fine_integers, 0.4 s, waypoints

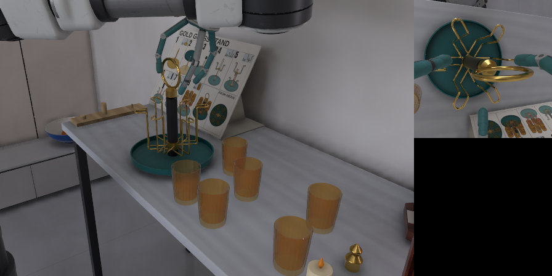R 429 -298 224, -2 38 -92, 84 51 19, 95, tips 0 -54 199, 47 27 199, -47 27 199. Base. Camera -396 -708 482, 84 34 -41, 38 -92 1
42887,-29833,22380,-13835,-25424,-4918,9510,0,-5379,19916,4699,2719,19936,-4658,2687,19913,0,0,0

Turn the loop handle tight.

43438,-29796,22316,-13733,-25431,-4900,9544,0,-5400,19916,4741,2666,19931,-4693,2697,19914,1,24,-4
